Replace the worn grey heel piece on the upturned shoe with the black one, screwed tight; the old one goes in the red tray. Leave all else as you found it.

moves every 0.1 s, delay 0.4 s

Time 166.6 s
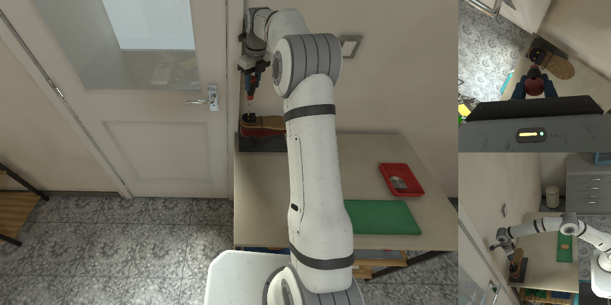C551 R524618430500600504568497573031e535546336 E505550

R500500502500438498500
R499501501500438498500
R499502501500441499500
R499504500500457499500
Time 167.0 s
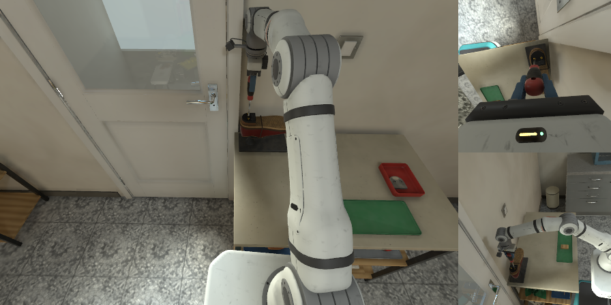C551 R524617431500600503487497599031e535546337 E505550

R500505501501475499500
R500504500501489500500
hold
R500504501500500500500
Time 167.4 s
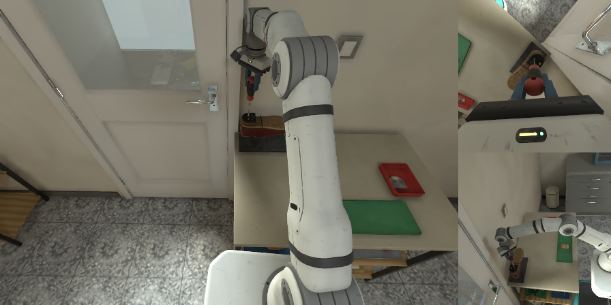C551 R524618431500600503421498561031e535547338 E505550

hold
R500504501500505500500
R501504500500526501500
R501504500500548501500
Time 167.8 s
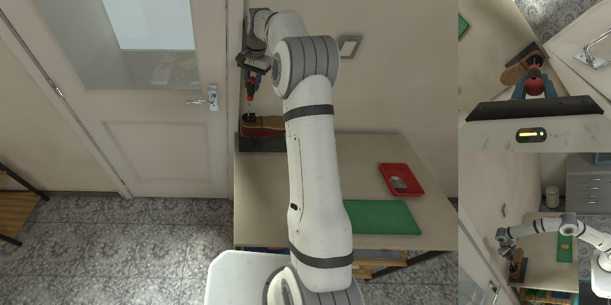C551 R524618431499600504415498553031e535547338 E505550

R501504499500561501500
R501504499500564501500
R501504499500564502500
R500504499500564502500
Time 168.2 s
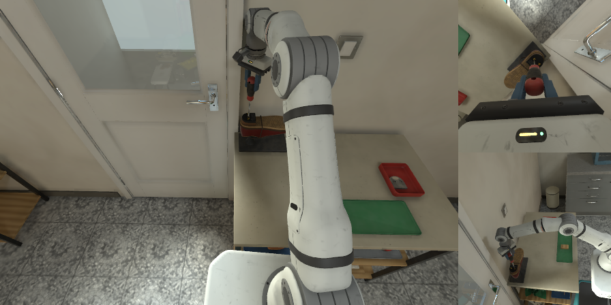C551 R524618431500600504437497577031e535547338 E505550

R500504498500564502500
R499504498500564501500
R499504499500564502500
R499504499500564502500
